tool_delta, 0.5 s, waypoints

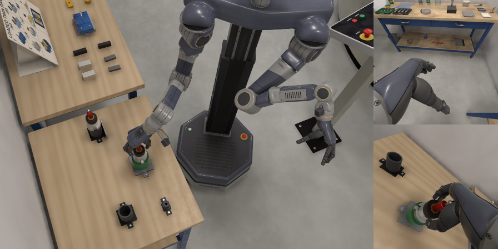R -124 1391 626, 0 100 0, -92 0 -40, 55, tips 15 12 124, 24 82 126, 5 81 126, -10 41 58, -22 42 53. L 542 1213 554, -43 83 -35, -74 -10 66, 96, tips 15 12 123, 21 -106 124, 4 -106 125, -13 -107 122, -28 -104 102. Base. Camera 2366, 5 88 48, 100 -6 0

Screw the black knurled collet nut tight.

R500500501500500410499t499501500i500500499m501500500r500499507l501497506 L500500500 B500500500
